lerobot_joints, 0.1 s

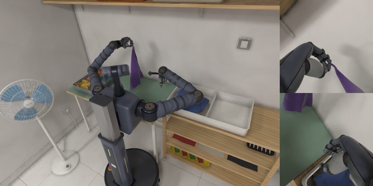R joints 94 44 -72 120 76 -81 48, 480 -89 1003, 0 0 -100, 87 49 0, 32, tips 15 24 124, 21 70 125, 4 70 125, -12 71 121, -28 72 109. L joints 98 55 -50 106 53 -75 40, 599 272 1260, 66 -4 -75, -75 4 -67, 0, tips 15 -42 122, 23 -56 125, 6 -50 123, -10 -43 56, -22 -42 51. Torso joints 582. Base. Camera -640 -687 1880, 64 48 -60, 54 -84 -9
{"right_j1.pos": 94.1, "right_j2.pos": 44.1, "right_j3.pos": -71.9, "right_j4.pos": 120.5, "right_j5.pos": 75.9, "right_j6.pos": -81.2, "right_j7.pos": 47.8, "right_grip.pos": 33, "right_thumb_x.pos": 15.3, "right_thumb_y.pos": 23.5, "right_thumb_z.pos": 124.4, "right_index_x.pos": 21.0, "right_index_y.pos": 69.9, "right_index_z.pos": 125.2, "right_middle_x.pos": 3.8, "right_middle_y.pos": 70.2, "right_middle_z.pos": 124.9, "right_ring_x.pos": -12.4, "right_ring_y.pos": 70.7, "right_ring_z.pos": 121.4, "right_little_x.pos": -27.9, "right_little_y.pos": 72.4, "right_little_z.pos": 109.0, "left_j1.pos": 98.2, "left_j2.pos": 55.3, "left_j3.pos": -50.5, "left_j4.pos": 105.8, "left_j5.pos": 53.1, "left_j6.pos": -74.8, "left_j7.pos": 40.3, "left_grip.pos": 0, "left_thumb_x.pos": 15.1, "left_thumb_y.pos": -41.8, "left_thumb_z.pos": 122.2, "left_index_x.pos": 23.1, "left_index_y.pos": -55.8, "left_index_z.pos": 124.7, "left_middle_x.pos": 5.7, "left_middle_y.pos": -50.2, "left_middle_z.pos": 122.9, "left_ring_x.pos": -9.8, "left_ring_y.pos": -42.7, "left_ring_z.pos": 56.1, "left_little_x.pos": -21.7, "left_little_y.pos": -41.9, "left_little_z.pos": 51.0, "t1.pos": 581.7, "forward.pos": 0.0, "left.pos": 0.0, "turn_left.pos": 0.0}

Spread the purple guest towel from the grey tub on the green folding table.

{"right_j1.pos": 94.1, "right_j2.pos": 44.1, "right_j3.pos": -71.9, "right_j4.pos": 120.5, "right_j5.pos": 75.9, "right_j6.pos": -81.2, "right_j7.pos": 47.8, "right_grip.pos": 33, "right_thumb_x.pos": 15.4, "right_thumb_y.pos": 23.0, "right_thumb_z.pos": 124.3, "right_index_x.pos": 20.9, "right_index_y.pos": 69.9, "right_index_z.pos": 125.2, "right_middle_x.pos": 3.8, "right_middle_y.pos": 70.8, "right_middle_z.pos": 124.7, "right_ring_x.pos": -13.1, "right_ring_y.pos": 70.9, "right_ring_z.pos": 122.0, "right_little_x.pos": -27.8, "right_little_y.pos": 72.5, "right_little_z.pos": 109.0, "left_j1.pos": 98.3, "left_j2.pos": 53.5, "left_j3.pos": -50.9, "left_j4.pos": 105.7, "left_j5.pos": 51.5, "left_j6.pos": -75.1, "left_j7.pos": 41.2, "left_grip.pos": 0, "left_thumb_x.pos": 16.3, "left_thumb_y.pos": -48.0, "left_thumb_z.pos": 120.1, "left_index_x.pos": 22.1, "left_index_y.pos": -50.7, "left_index_z.pos": 122.8, "left_middle_x.pos": 5.7, "left_middle_y.pos": -49.2, "left_middle_z.pos": 122.4, "left_ring_x.pos": -9.9, "left_ring_y.pos": -42.6, "left_ring_z.pos": 56.1, "left_little_x.pos": -21.2, "left_little_y.pos": -41.9, "left_little_z.pos": 51.2, "t1.pos": 581.7, "forward.pos": 0.0, "left.pos": 0.0, "turn_left.pos": 0.0}
